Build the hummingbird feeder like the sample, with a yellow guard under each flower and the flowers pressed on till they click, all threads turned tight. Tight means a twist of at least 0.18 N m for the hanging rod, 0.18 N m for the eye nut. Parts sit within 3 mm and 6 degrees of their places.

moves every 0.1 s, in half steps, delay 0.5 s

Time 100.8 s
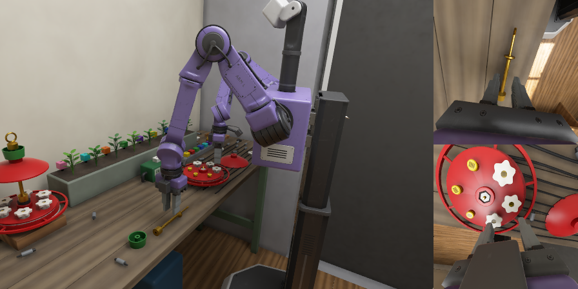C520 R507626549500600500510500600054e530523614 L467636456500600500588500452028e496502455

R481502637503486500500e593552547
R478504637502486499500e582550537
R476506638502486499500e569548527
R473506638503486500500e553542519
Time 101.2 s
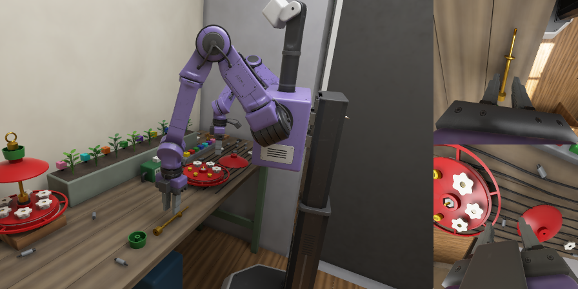C520 R507625572500600499502501600054e549528632 L467636457500600500588500452028e496503455

R471508637503488500500e538534513
R469508636503488500500e522528508
R467510636503486500500
R464510635503486500500
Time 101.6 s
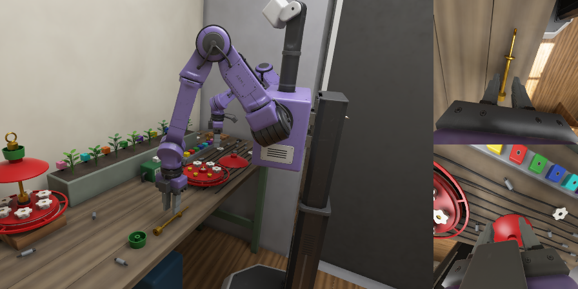C520 R504625596500600499493501600054e566537641 L467636457500600500588500452028e496503455

R460512633503486500500
R457512633503486500500
R453514631503486500500
R449516629503486500500e434506491
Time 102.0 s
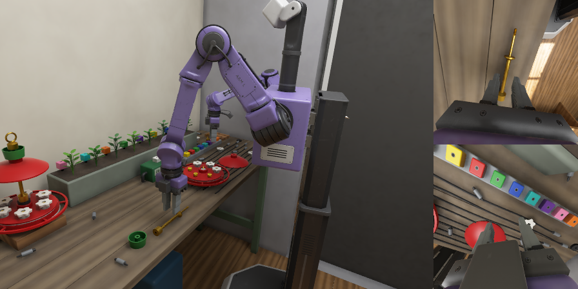C520 R499627619500600499485501599054e574544644 L467636457500600500588500452028e496503455

R445518627503486500500e425518488
R441520625503486500500
R439522619501488502500
R443520599501488502500
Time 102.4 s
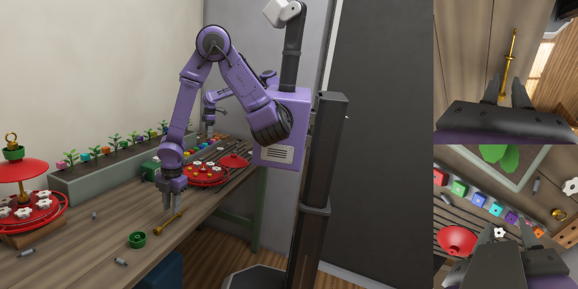C520 R493629642500600499477501597054e571545644 L467636457500600500588500452028e496503455

R450518572501490502500
R467510539
R484506518504496502500
hold
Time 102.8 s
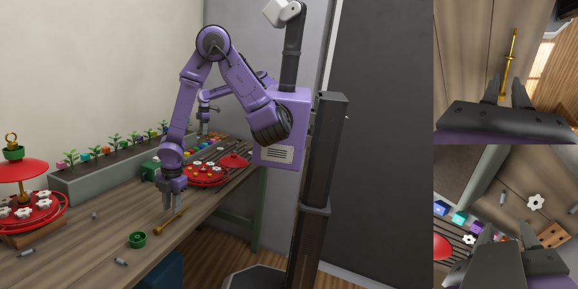C520 R484632665501600499469501595054e559547642 L467636457500600500588500452028e496502455

hold
R500500500500500500500
hold
hold
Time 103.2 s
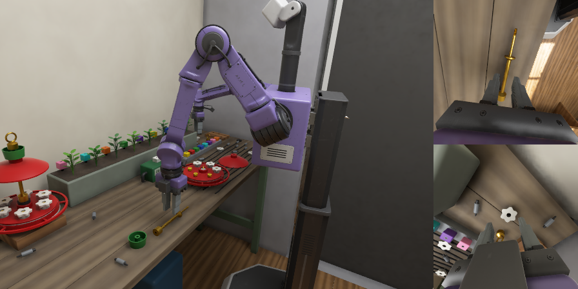C520 R476635679501600499463501593054e543555637 L467636457500600500588500452028e496502455

R497532500
R496560501
R496570501
R497552502
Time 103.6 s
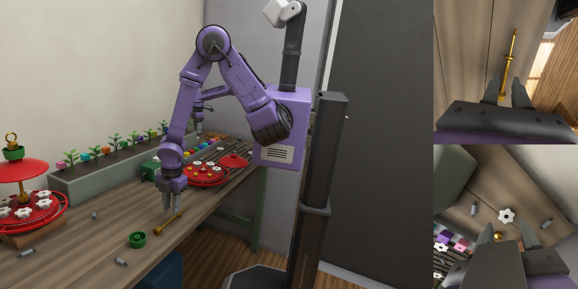C520 R475635679500600500462500593054e543555636 L467636457500600500588500452028e496502455

R498528501
R500512500501500502460
R500502500501502502460
R500500500500502500460
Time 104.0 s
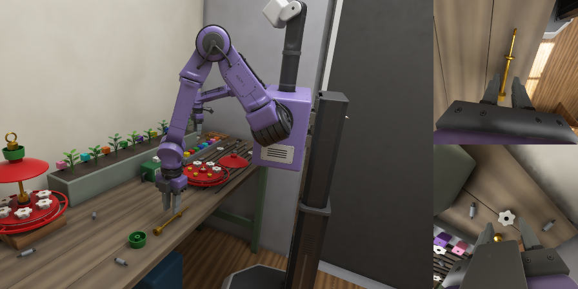C520 R475639679501600500462500593054e541558635 L467636457500600500588500452028e496503455

R500500500500502500490
R500500500500500500490
R500500500500500500490
hold
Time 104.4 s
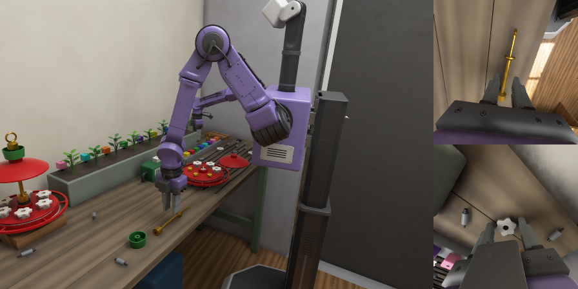C520 R474646680500600500462500593046e538562634 L467636457500600500588500452028e496502455

hold
hold
hold
R500460500
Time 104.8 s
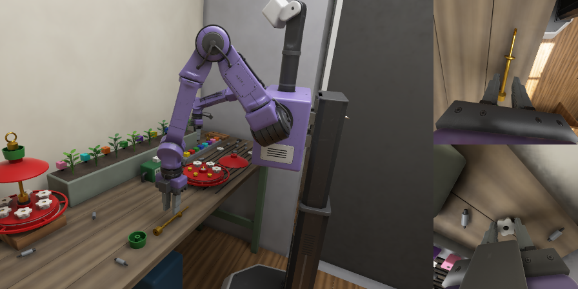C520 R474646680500600500463500593038e538562634 L467636457500600500588500452028e496503455

R505426496500498500500
R524414476500496500500e568430535
R549432449500492500500
R566450423500490500500
R570456404497488500500
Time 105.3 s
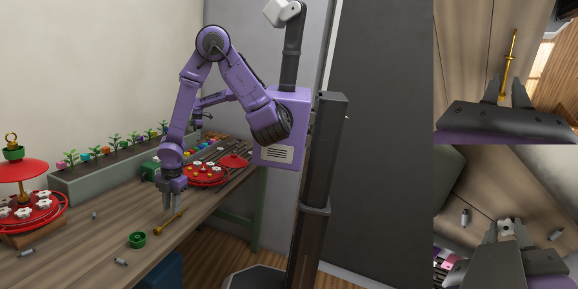C520 R474646680500600500463500593038e538563634 L467636457500600500588500452028e496503455

R567460391497486500500
R559462385499486498500
R553466380499486498500
R545468376499488498500e565510508
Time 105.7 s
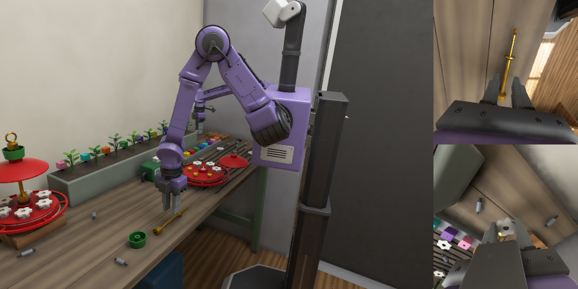C520 R479633675500600501460499592038e548552639 L467637457500600500588500452028e496503455

R538472374499488498500e547508504
R534476372499488498500e530506502
R527480369499486498500
R522482369499486498500
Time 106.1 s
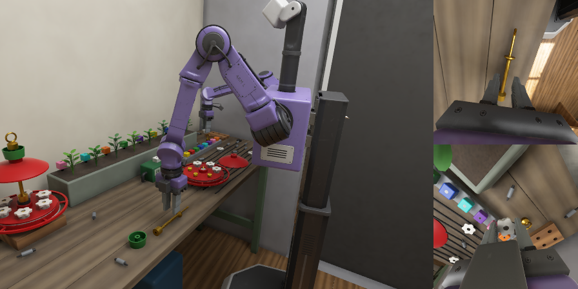C520 R490626656499600501453499588038e568546644 L467636457500600500588500452028e496503455

R515484366499486498500
R509488366499486498500
R503492365499488498500e439456484
R498494364499488498500e427454478
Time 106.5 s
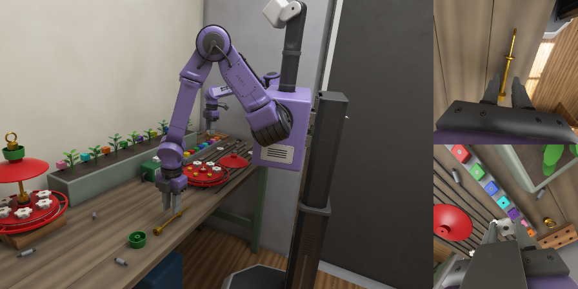C520 R497621634499600501447499585038e578547645 L467636457500600500588500452028e496503455

R492498364497488500500
R488500365497486500500
R481504365497486500500
R476506366497486500500e388464438
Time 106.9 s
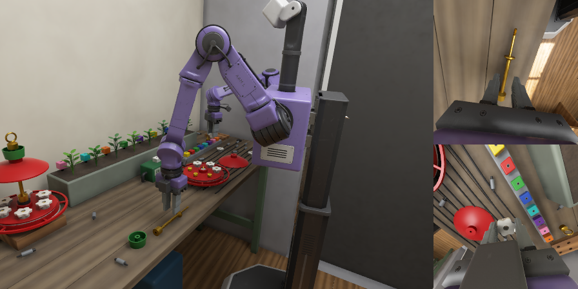C520 R499619611500600501440499580038e575542644 L467636457500600500588500452028e496502455

R467510368497486500500e386476429
R460514368497488500500e387488421
R453518372497488500500e390498411
R445522375498488501500e396510409
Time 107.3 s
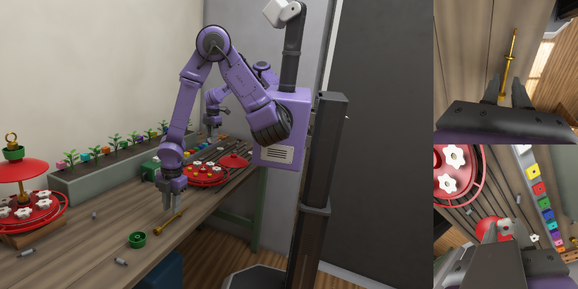C520 R497618588500600501434499575038e560534639 L467636457500600500588500452028e496503455

R437528381498486501500e402520404
R431532389498486501500e412532407
R436532408497488500500e430536420
R447526432498490501500e450534440
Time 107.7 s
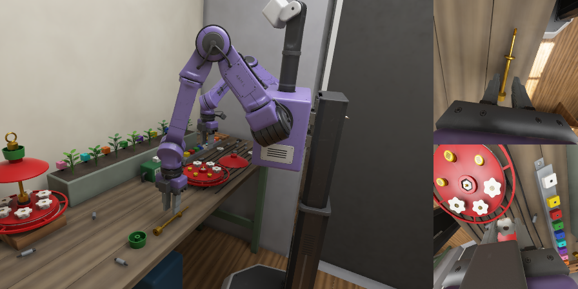C520 R492620566500600501428500569038e540528627 L467636457500600500588500452028e496503455

R466516460
R485508481498496501500
R496502495
hold
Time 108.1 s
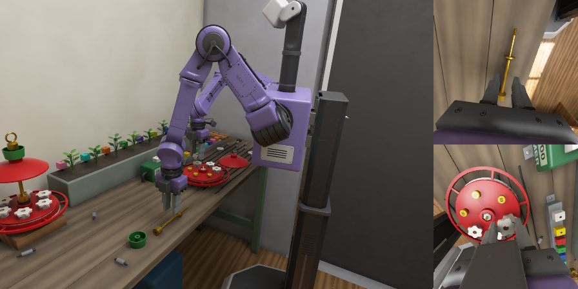C520 R481624546501600501423500563038e523530610 L467636457500600500588500452028e496503455

hold
R499516498500498500500
R499530498500496500500
R499542498
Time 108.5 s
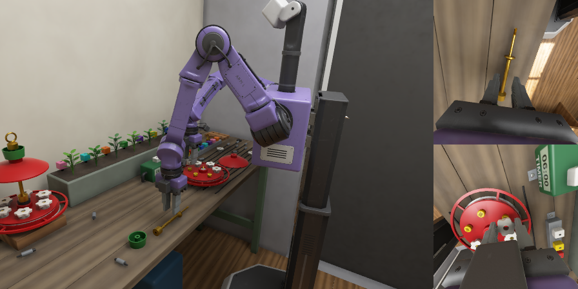C520 R475627539500600500420500560038e516534602 L467636457500600500588500452028e496503455

R500542500
R500540500
R500534500
R500524500
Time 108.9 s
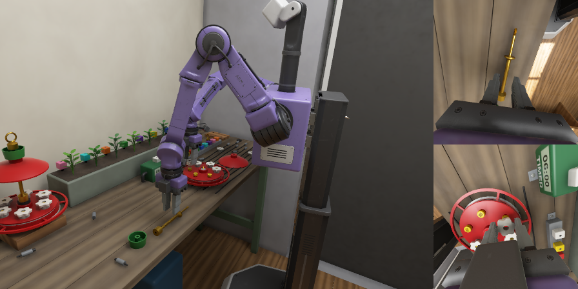C520 R475628539500600500420500560038e516535602 L467636457500600500588500452028e496503455

R500520500
R500506500e500506503
R500494500e502502506
R500490500e504496505
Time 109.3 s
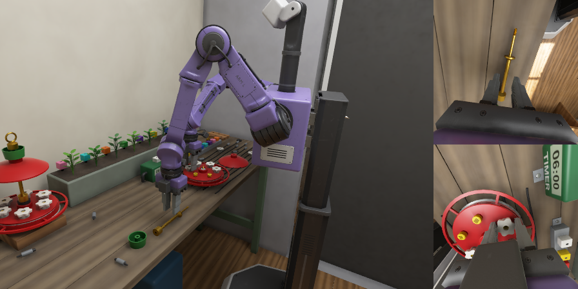C520 R475635539500600500419500559038e514539601 L467636457500600500588500452028e496503455

Re501496502
hold
hold
hold
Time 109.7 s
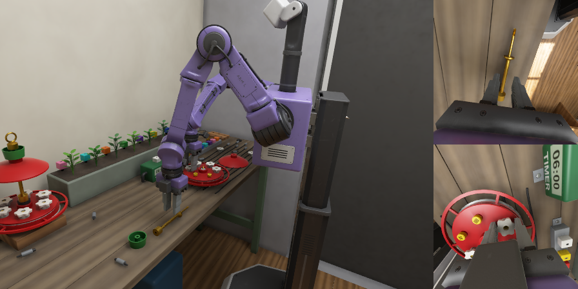C520 R475635539500600500419500559038e514539601 L467636457500600500588500452028e496503455

R500504500
R500508500
R500508500
R500504500500500500510
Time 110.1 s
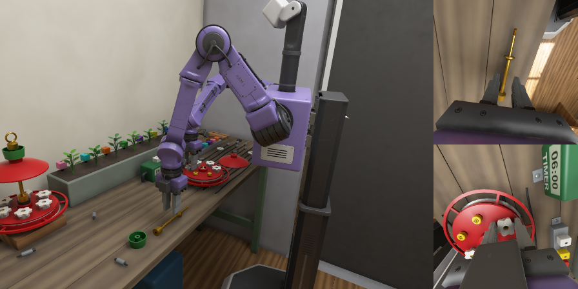C520 R475634539500600500419500559038e514538601 L467636457500600500588500452028e496502455

R500502500500500500509
R500496500
R500472500
R502446506500500500507
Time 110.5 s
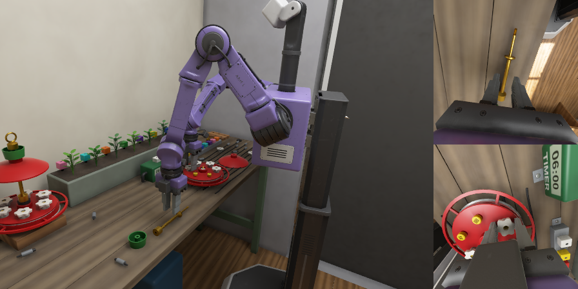C520 R475635539500600500419500559038e514539601 L467636457500600500588500452028e496502455

R512444534498494501500e532474544
R523460568497488502500
R539480599494480502500
R551490613492478503500e585502614
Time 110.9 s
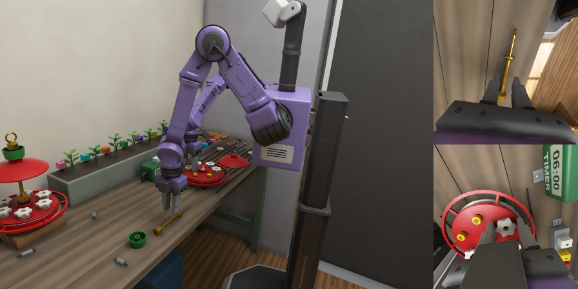C520 R475635539500600500419500559047e514539601 L467636457500600500588500452028e496502455

R563494616492476503500e600514617
R569496614492476503500
R576498610492476503500
R581502607492476503500
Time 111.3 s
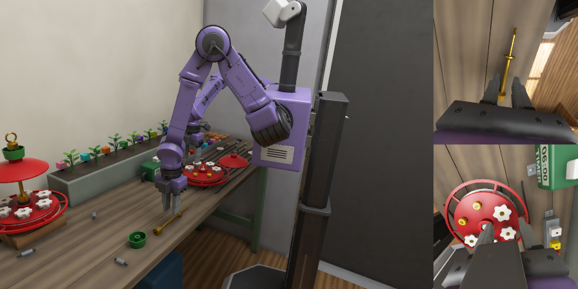C520 R477627546499600499417500555054e519535607 L467637456500600500588500452028e496503455

R584504604492474503500e653550581
R587506602493474501500e663562568
R591508599493474501500e675580551
R594508597493476501500
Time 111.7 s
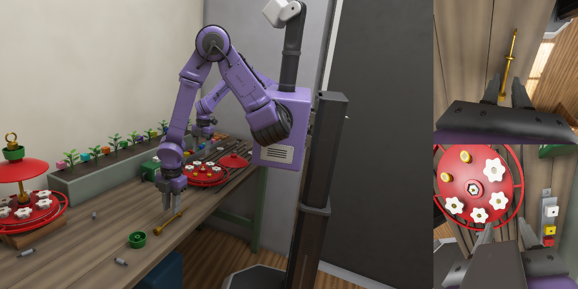C520 R488625566497600493410500543054e535536627 L467636457500600500588500452028e496503455

R597512594493476501500
R599512590493476501500
R602516588492474499500
R605518585492474499500
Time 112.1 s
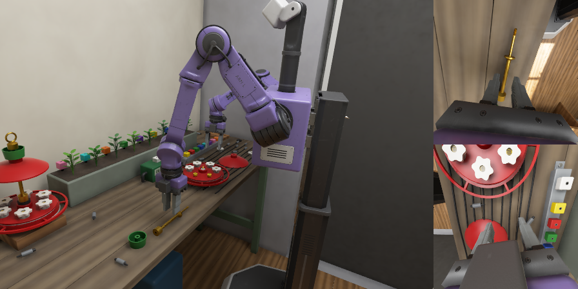C520 R503626584496599487404500529054e562544642 L467636457500600500588500452028e496503455

R609520580493474498500
R612522578493476498500
R615524572493476498500
R616526564492476496500
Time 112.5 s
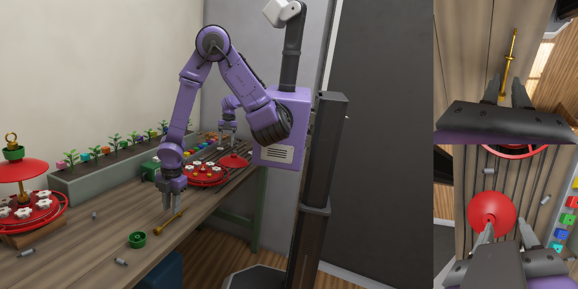C520 R519627600496598481401499515054e594562644 L467636457500600500588500452028e496503455

R602524549492476496500
R582522533495480497500
R549514517496486498500
Re509506485
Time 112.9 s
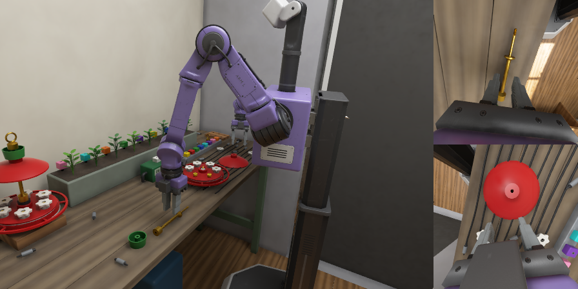C520 R538630614499597476400499499054e620578630 L467636457500600500588500452028e496503455

hold
R501500502
hold
R501506502
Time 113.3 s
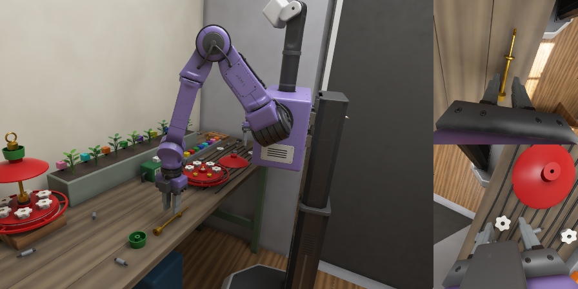C520 R554634622503596471401499486054e633582616 L467636457500600500588500452028e496503455

R498534501
R497562502
R497566502e493512501
R498550501502500499500e497500505
R500526500
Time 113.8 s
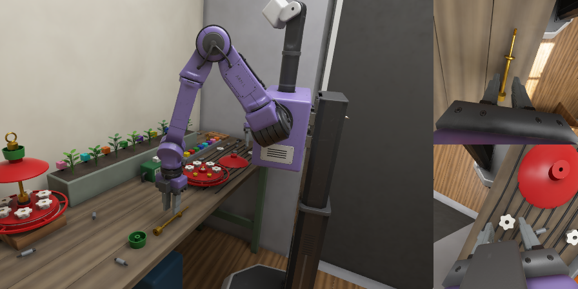C520 R556635623504596471401500484054e634583613 L467636457500600500588500452028e496503455

R500512500500500500460
R500502500500502500460
R500500500500502500460
R500500500500502500490
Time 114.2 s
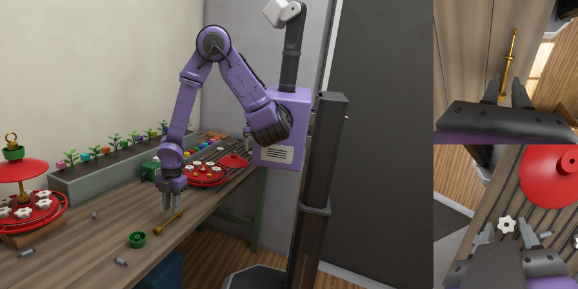C520 R556643623504595471401500485054e633586613 L467636457500600500588500452028e496503455

R500500500500502500490
R500500500500500500490
hold
hold
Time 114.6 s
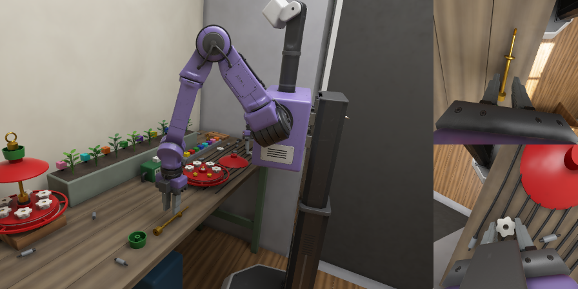C520 R556646623505596471401500485038e633585614 L467636457500600500588500452028e496503455

hold
hold
R500460500
R495424497500498500500
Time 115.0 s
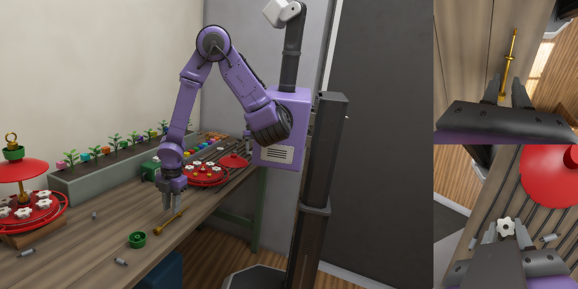C520 R556646623505596471401501486038e633585614 L467636457500600500588500452028e496503455

R474410483500496500500
R448426462500494500500
R424440442500494500500e442474571
R413446428500494500500
R412452417498492501500
R413456408498492501500
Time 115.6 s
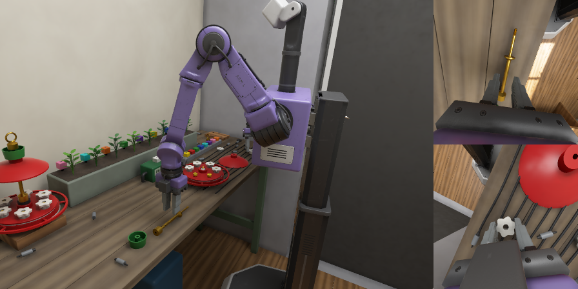C520 R556641623505596471401500485038e633582615 L467636457500600500588500452028e496503455

R415462401498492501500
R417466397498494501500
R422474394498494501500
R424478390498494501500
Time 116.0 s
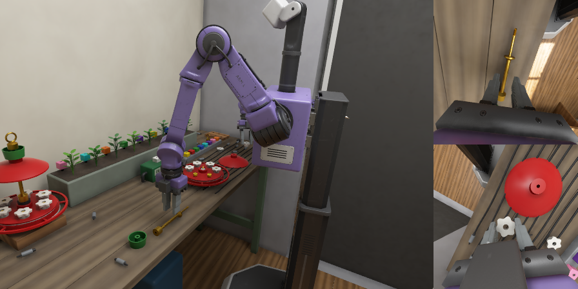C520 R545629615506596472402501482038e625576626 L467636457500600500588500452028e496503455

R428482386498492501500
R430486385498492501500
R431492383498492501500
R435496381497494502500
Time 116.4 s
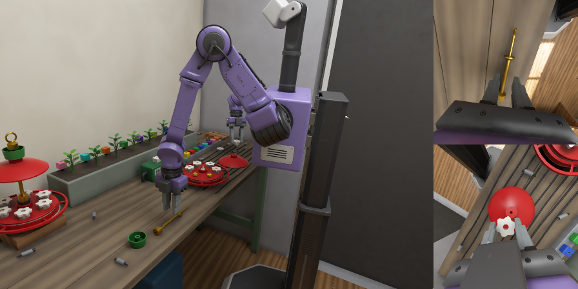C520 R530622598508596472403501477038e605567640 L467636457500600500588500452028e496503455

R439500377497494502500e350452448
R445506375497494502500e358468436
R448512373498492501500e362482425
R454518373498492501500e372496418
